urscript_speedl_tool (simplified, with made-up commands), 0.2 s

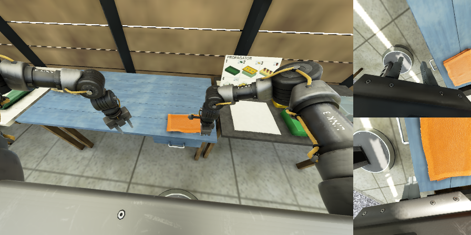R 154 618 359, 0 100 0, 8 0 100, 0. L -271 539 343, 9 100 -1, 77 -6 64, 46. Base. Head 5 52. Camera 1511, 0 79 61, 100 0 0

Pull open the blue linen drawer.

right: speedl(in_tool([0.028, -0.030, 0.003, -0.13, 0.01, 0.00]), a=5)
right: rq_move(220)
left: speedl(in_tool([0.000, 0.000, 0.000, 0.00, 0.00, 0.00]), a=5)
left: rq_move(148)
set_base([0.000, 0.000, 0.00])
set_head([0.00, 0.00])
